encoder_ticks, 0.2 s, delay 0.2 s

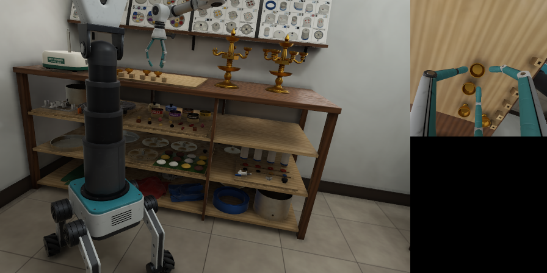R joints 38 91 -51 101 -92 76 70, 389 -495 884, 0 0 -100, -51 86 0, 60, tips 0 -37 199, 32 18 199, -32 18 199. Torso joints 380. Base. Camera -965 388 1016, 67 -66 -33, -68 -73 10
2478,3084,1472,3200,998,2908,2846,60,0,-37,199,32,18,199,-32,18,199,380,0,0,2048

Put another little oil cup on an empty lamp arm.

2461,3067,1458,3177,986,2881,2732,61,0,-37,199,32,18,199,-32,18,199,380,0,0,2048
